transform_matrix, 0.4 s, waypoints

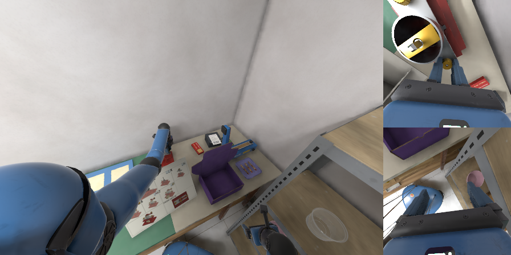R 318 -215 1039, 41 0 -91, 38 -91 17, 94. L 637 387 972, 0 0 -100, 99 -10 0, 25. Base. Camera 109 26 1764, 70 23 -67, 31 -95 0
right matrix: 0.829 0.381 0.409 0.318 0.419 -0.908 -0.004 -0.215 0.369 0.175 -0.913 1.039; gripper: 0.094
left matrix: 0.100 0.995 -0.003 0.637 0.995 -0.100 -0.004 0.387 -0.004 -0.003 -1.000 0.972; gripper: 0.025
base: 0.000 0.000 0.000

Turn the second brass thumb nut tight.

right matrix: 0.830 0.381 0.409 0.318 0.419 -0.908 -0.004 -0.216 0.369 0.175 -0.913 1.039
left matrix: 0.653 0.757 -0.005 0.637 0.757 -0.653 -0.002 0.387 -0.005 -0.003 -1.000 0.972; gripper: 0.013
